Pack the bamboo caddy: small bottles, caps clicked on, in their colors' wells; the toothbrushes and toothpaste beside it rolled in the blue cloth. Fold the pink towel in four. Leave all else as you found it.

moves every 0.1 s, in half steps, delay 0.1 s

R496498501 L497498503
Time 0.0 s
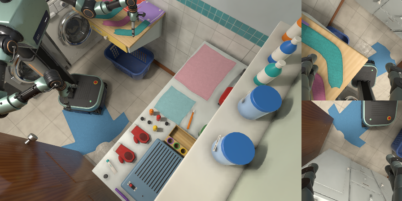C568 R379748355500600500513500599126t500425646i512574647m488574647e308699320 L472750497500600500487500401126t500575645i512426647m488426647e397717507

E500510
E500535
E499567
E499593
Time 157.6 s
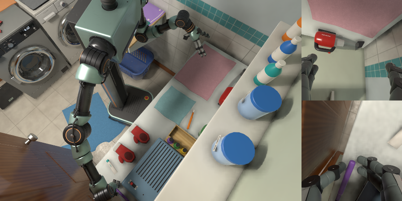C568 R447787222504600498529501596020t500481645i512518647m488518647e419692290 L588721431572564475533500594126t500575645i512426647m488426647e488734468

R498504501
R499504503
hold
R499496503
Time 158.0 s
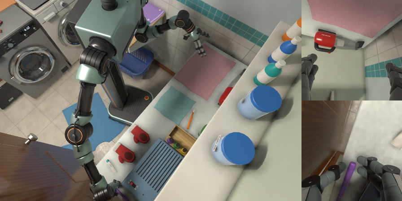C568 R447789222505600498530501595020t500481645i512518647m488518647e420693290 L588721431572564475533500594126t500575645i512426647m488426647e488734468

hold
hold
hold
hold
hold
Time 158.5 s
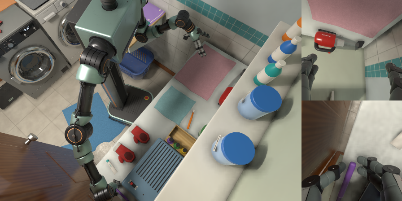C568 R447789222505600498530501595020t500481645i512518647m488518647e420693290 L588721431572564475533500594126t500575645i512426647m488426647e488734468

Rt500503500i500497500m500497500
Rt500505500i500495500m500495500
Ri500495500
Rt500505500i500495500m500495500
Rt500505500i500495500m500495500
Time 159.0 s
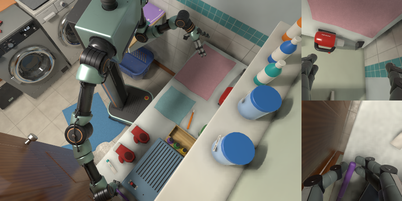C568 R447789222505600498530501595012t500485645i512514647m488514647e420693290 L588721431572564475533500594126t500575645i512426647m488426647e488734468

Rt500505500i500495500m500495500
Rt500499500i500495500m500500499
Ri500494500m500500499
Rt500503499i500499500m500497499
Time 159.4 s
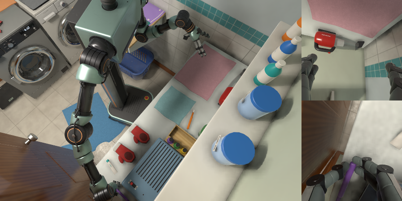C568 R447788222505600498530501595007t500486646i512509647m488513647e420693290 L588721431572564475533500594126t500575645i512426647m488426647e488734468

Rt500507498i500498499m500494499
Rt500510497i500497498m500492498
Rt500507497i500498498
Rt500506498
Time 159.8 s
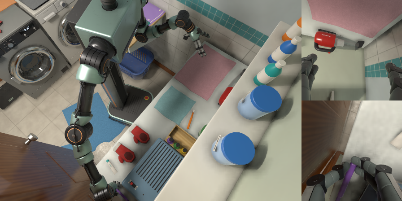C568 R447788222505600498530501595004t500489646i512506646m488513647e420693290 L588721431572564475533500594126t500575645i512426647m488426647e488734468

Rm500492497
hold
hold
R493496509498500501500
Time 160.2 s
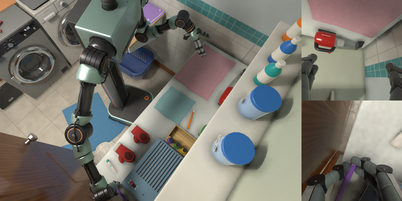C568 R447788222505600498530501595004t500489646i512506645m488513647e420693290 L588721431572564475533500594126t500575645i512426647m488426647e488734468

R485496518
R477494525
R474494528
R473494531
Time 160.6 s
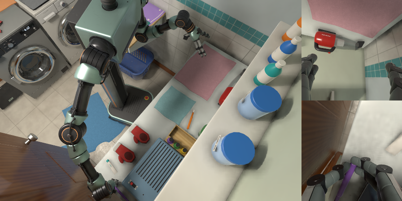C568 R444788225505600497530502595004t500489646i512506645m488513647e415690290 L588721431572564475533500594126t500575645i512426647m488426647e488734468

R471496532i500500501m500491497
R471496532
R471498532
R472498529
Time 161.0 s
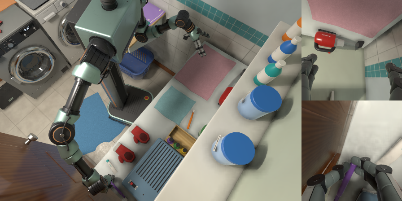C568 R438788232505600497530502595004t500488646i512506646m488513647e408680288 L588721431572564475533500594126t500575645i512426647m488426647e488734468

R475496526
R481496519
R486496515i500499499m500491496
R493496511
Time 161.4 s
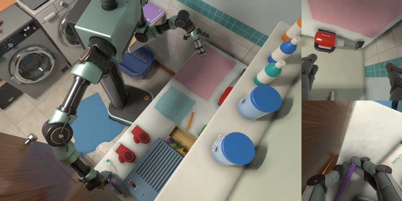C568 R434788236505600497530502595004t500488646i512506646m488512647e408670286 L588721431572564475533500594126t500575645i512426647m488426647e488734468

Rt500506497m500490496
hold
hold
R498498501t500503499m500495498
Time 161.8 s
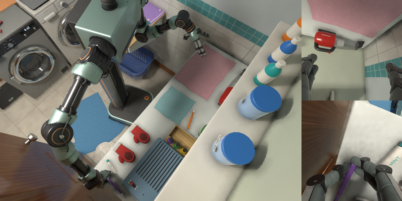C568 R433788237505600497530501595003t500488645i512506646m488512647e409668285 L588721431572564475533500594126t500575645i512426647m488426647e488734468

R499500503t500500501m500500501
Rt500498500i500502500m500502500
Rt500497500i500503500m500503500
Rt500496499i500505500m500504499
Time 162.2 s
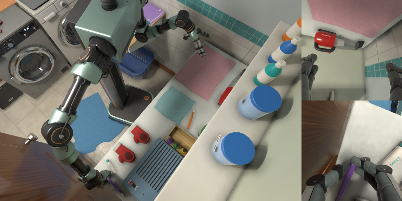C568 R433788237505600497530502595006t500487646i512506646m488514648e408669285 L588721431572564475533500594126t500575645i512426647m488426647e488734468

Rt500492500i500511501m500508500
R499496503t500492500i500512501m500507500
R498488501500504500500t500495500i500510501m500505500
R498478501502508499500
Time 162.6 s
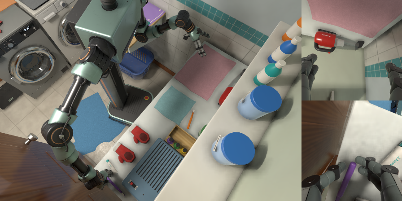C568 R433788237505600497531501595022t500479646i512517646m488521647e408669285 L588721431572564475533500594126t500575645i512426647m488426647e488734468

R502478499502512499500i500503500m500500499e554452472
R506486500501518502500e540474481
R510492499501522502500e508496497
R511492496500522500500e472520512
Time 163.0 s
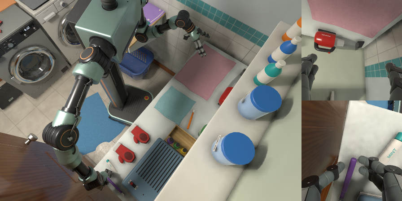C568 R434785236504600497541501591025t500478646i512521647m488521646e417661281 L588722431572564475533500594126t500575645i512426647m488426647e488734468

R512494492500520500500e459538521
R516496490501520502500
R521498486499524503500
R526498482499526503500
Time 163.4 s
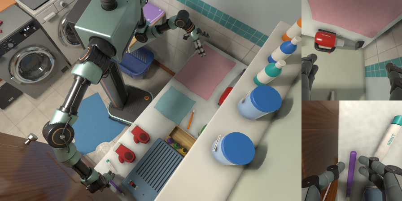C568 R437785234503600497555501584025t500478646i512521646m488521646e410668284 L587721431572564475533500594126t500575645i512426647m488426647e488734468

R525500481501522502500
R522504484501518502500
R517506488501514502500
R512504492500510500500
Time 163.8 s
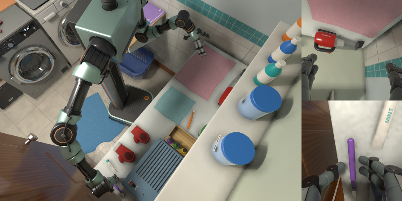C568 R443786229501600498567501574025t500478646i512521646m488521646e410680288 L588721431572564475533500594126t500575645i512426647m488426647e488734468

hold
hold
hold
hold
R499500503
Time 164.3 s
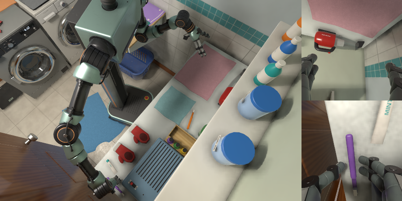C568 R444786228501600498569501572025t500478646i512521646m488521646e412685289 L588721431572564475533500594126t500575645i512426647m488426647e488734468

R499504504
R499506504
R499506503
R499506503
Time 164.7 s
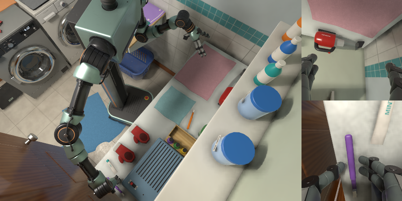C568 R444787228501600498569501572025t500478646i512521646m488521646e412686289 L588721431572564475533500594126t500575645i512426647m488426647e488734468

R499504503
hold
R499498503
hold
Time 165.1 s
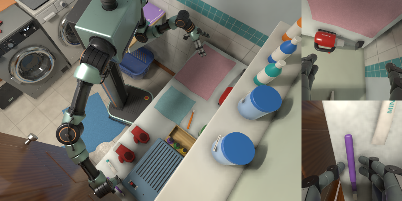C568 R444789228501600498569501572025t500478646i512521646m488521646e413688290 L588721431572564475533500594126t500575645i512426647m488426647e488734468

hold
Rt500505500i500495500m500496500
hold
Rt500505500m500496500
R499498503t500505500i500495500m500496500
Rt500505500i500495500m500496500
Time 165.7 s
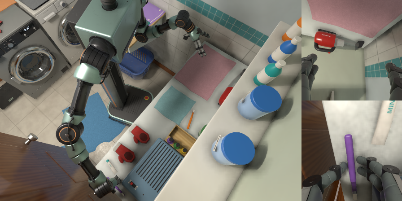C568 R444789228501600498569501572016t500483646i512516646m488517646e413688290 L588721431572564475533500594126t500575645i512426647m488426647e488734468

Rt500505500m500496500
Rt500501500i500495500m500495500
Rt500503498i500498499m500499499
Rt500507497i500495498m500496498
Rt500512495i500493497m500494497
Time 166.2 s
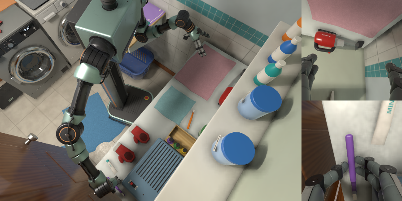C568 R444789229501600498569501572011t500485646i512513647m488514647e413688290 L588721431572564475533500594126t500575645i512426647m488426647e488734468

Rm500493497
Ri500492497m500492497
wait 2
R499496503 L499496503
R499486503e503490501 L499486503e499488498
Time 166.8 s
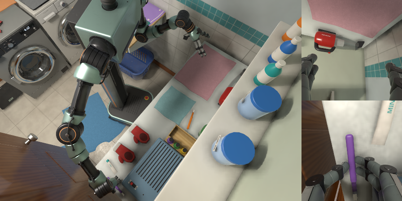C568 R444789228501600498569501572009t500487645i512513646m488514646e413688290 L588721431572564475533500594126t500575645i512426647m488426647e488734468

R499468503e503474501 L499470503e499470498
R499452503e500458500 L499456504e501458497
R497444503e497448497 L498448505e505456496
R499444503e497446497 L498446505e507456495
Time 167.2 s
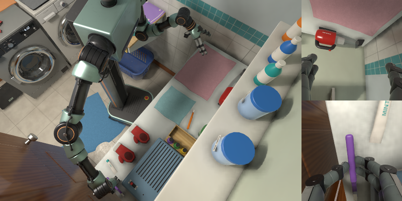C568 R444783228501600498569501572009t500487645i512513646m488514646e412682290 L588716431572564475533500594126t500575645i512426647m488426647e489729468

R499452504e499456498 L499454503e503458497
R499458503e503464501 L499460503e499460498
R499466503e506474504 L499468503e491460499
R499482503e506490506 L499484503e490474501
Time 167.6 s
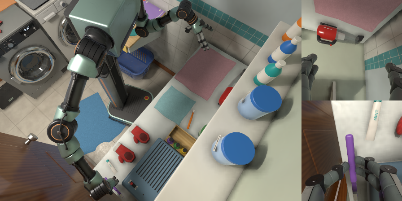C568 R444773228501600498569501572009t500487645i512513646m488514646e412672289 L588705431572564475533500594126t500575645i512426647m488426647e490720468

hold
hold
R499496503
hold
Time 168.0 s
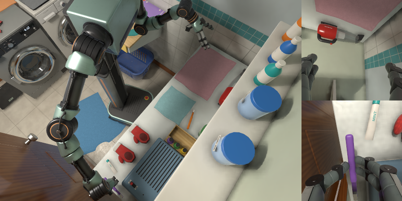C568 R444771228501600498569501572009t500487645i512513646m488514646e413670290 L588704431572564475533500594126t500575645i512426647m488426647e488716468

R499496504
R505494520499500503500
R512492540497500503500
R521490558497500503500
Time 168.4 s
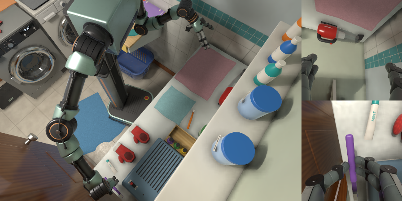C568 R445771230500600498569502572009t500487645i512513646m488514646e412669290 L588703431572564475533500594126t500575645i512426647m488426647e488716468

R527490571497500503500
R537492580497500503500
R542494583497500503500
R547494579
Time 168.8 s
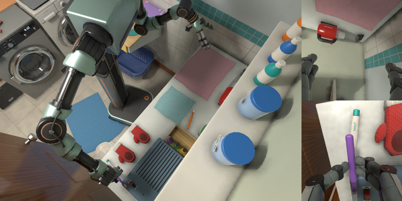C568 R450770244497600495569506572009t500487645i512513646m488514646e408658287 L588703431572564475533500594126t500575645i512426647m488426647e488716468

R550496574504500499500
R550498574505500496500
R552498575504498494500
R551498573505498496500
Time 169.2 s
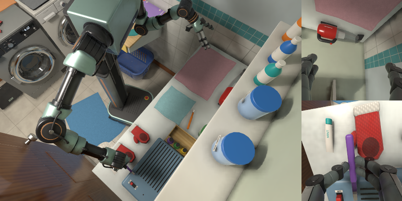C568 R461769260497600495569505572009t500487645i512513646m488514646e407659288 L588703431572564475533500594126t500575645i512426647m488426647e488716468

R553498572505500496500
R554498574505500496500
R554498574503498497500
R553498572503498497500
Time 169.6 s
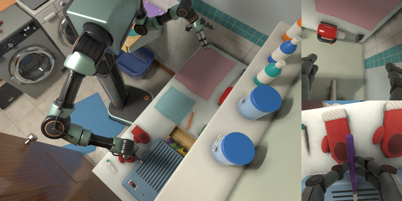C568 R473769275500600499569501573009t500487645i512513646m488514646e406672295 L588703431572564475533500594126t500575645i512426647m488426647e488716468

R553498572504500494500
R555498572504500494500
R555500572503498497500
R555500570505498496500
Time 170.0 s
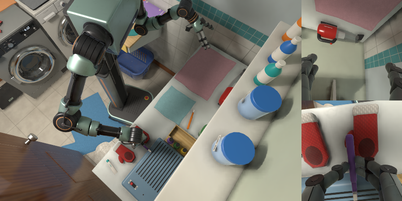C568 R485770290504600502568496573009t500487645i512513646m488514646e408688306 L588703431572564475533500594126t500575645i512426647m488426647e488716468

R555500572506500494500
R555500572508500493500
R555500572508498493500
R555502572508498493500
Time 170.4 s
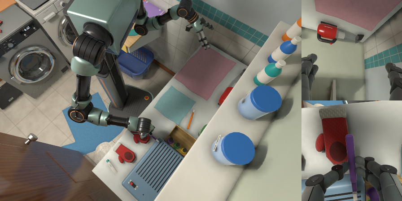C568 R497770305507600506567491573009t500487645i512513646m488514646e416703320 L588703431572564475533500594126t500575645i512426647m488426647e488716468

R555504572508500493500
R553504570508500493500
R555504570507498491500
R555504570507498491500
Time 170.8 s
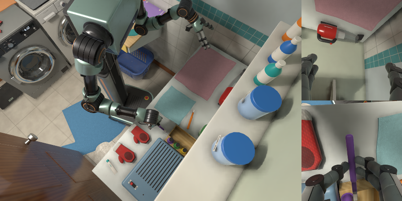C568 R510771320512598512566483573009t500487645i512513646m488514646e426712335 L588703431572564475533500594126t500575645i512426647m488426647e488716468

R554506568508500493500
R551508567508500493500
R554508568507500491500
R555510570509500490500
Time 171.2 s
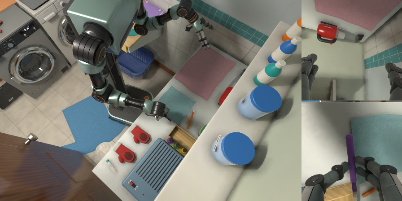C568 R522773335518597518564475572009t500487645i512513646m488514646e436716350 L588703432572564475533500594126t500575645i512426647m488426647e488716468

R555512572511500490500
R555518570513498489500
R554524568513498489500
R543528555511500490500
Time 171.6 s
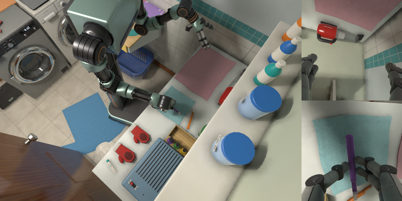C568 R535776351524593526562464570009t500487645i512513646m488514646e445716362 L588703432572564475533500594126t500575645i512426647m488426647e488716468

R531528540507502491500
R519530525504500494500
R510530516
R503520508
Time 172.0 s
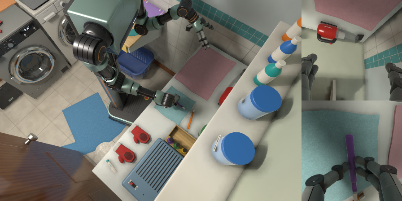C568 R543783360529590531559457568009t500487645i512513646m488514646e451715366 L588703432572564475533500594126t500575645i512426647m488426647e488716468

hold
R497500499
hold
hold
R498500501
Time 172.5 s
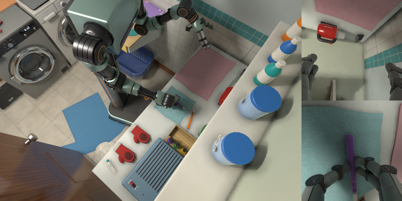C568 R543786361530590532559457568009t500487645i512513646m488514646e452715366 L588703432572564475533500594126t500575645i512426647m488426647e488716468

R498502501
R498502501
R498502501
hold
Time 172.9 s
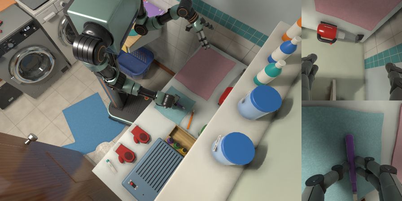C568 R543786361530590532559457568009t500487645i512513646m488514646e452715366 L588703432572564475533500594126t500575645i512426647m488426647e488716468

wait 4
R499500498
hold
R497500499
hold
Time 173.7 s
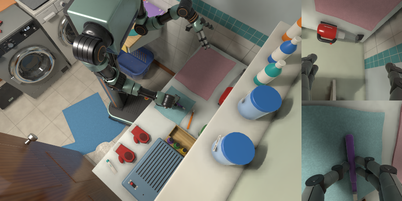C568 R543787361530590532559457568009t500487645i512513646m488514646e452715366 L588703432572564475533500594126t500575645i512426647m488426647e488716468

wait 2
Rt500507497i500495498m500495498
Rt500499499i500501499m500500499
Rt500494500i500505500m500504500
Rt500492500i500505500m500505500
Rt500492501i500505501m500505501
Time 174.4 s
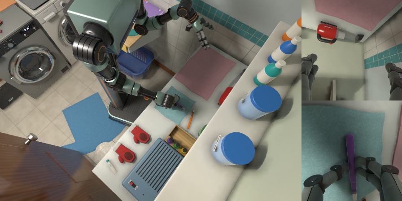C568 R543787361530590532559457568014t500485645i512516646m488516646e452715366 L588703432572564475533500594126t500575645i512426647m488426647e488716468

Rt500493501m500502501
Ri500501500
Rt500495501
hold
R497500499t500495502
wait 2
R494478494499502503500
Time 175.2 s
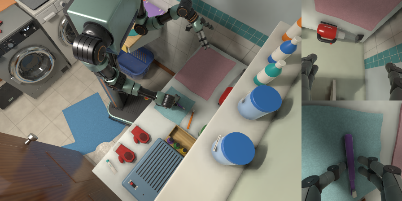C568 R543786361530590532559457568022t500480645i512519646m488519647e452715366 L588703432572564475533500594126t500575645i512426647m488426647e488716468

R486456486497502503500t500494502i500501500
R477452476495500504500t500498500
R466460465492502507500t500501499i500502500m500502500
R452468449491504510500t500503499
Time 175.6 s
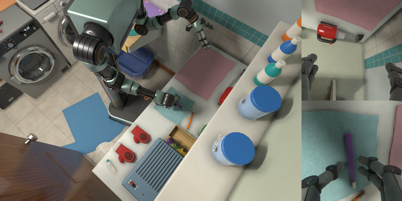C568 R541780358528591529561459568027t500475647i512520646m488519647e449716366 L588704432572564475533500594126t500575645i512426647m488426647e488716468

R441476436489502510500t500501499i500502500m500503500
R434484428489502510500
R433488426491504510500t500499500i500502500
R433492426491504510500
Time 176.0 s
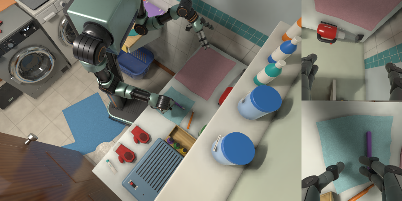C568 R529775345522595521565469570027t500477645i512521647m488522647e441716359 L588703432572564475533500594126t500575645i512426647m488426647e488716468

R437496429491504510500t500499500m500501500
R437498431493504509500t500499500i500501500
R439500435493504509500t500498500i500501500m500502500
R438500433493504509500i500501500
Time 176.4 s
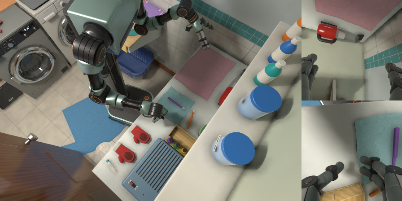C568 R515774329516598515569478569029t500476646i512523647m488523647e430715345 L588703431572564475533500594126t500575645i512426647m488426647e488716468

R438498433493504509500t500498500i500502500m500502500
R435498432493504509500
R438498433492504507500i500502500
R439498435492504507500t500499500m500501500
